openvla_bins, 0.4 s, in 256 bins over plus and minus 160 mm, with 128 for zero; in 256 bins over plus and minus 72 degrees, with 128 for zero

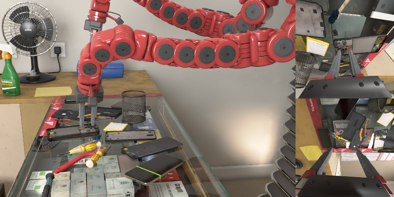R -213 -152 1273, -21 94 26, 4 27 -96, 80. L -195 76 1101, -15 77 62, -94 9 -34, 24. Camera 1183, 0 -96 -27

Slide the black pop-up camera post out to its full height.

128 128 128 128 128 128 255 132 123 128 133 85 107 60
